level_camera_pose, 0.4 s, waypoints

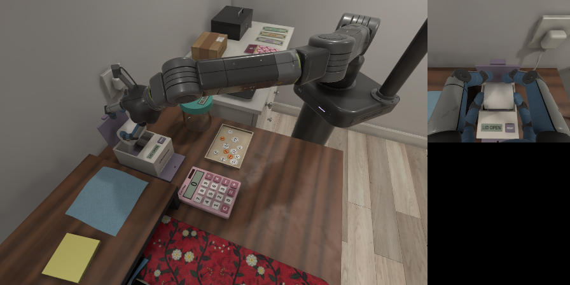R -245 412 456, -73 62 28, 67 56 50, 57, tips 0 -26 145, 20 0 143, 4 47 146, -47 -4 146. Camera 1338, 0 75 66, 100 0 0
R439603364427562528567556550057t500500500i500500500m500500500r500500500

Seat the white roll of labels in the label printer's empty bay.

R438614364427562527566556550042m496493499r507504499
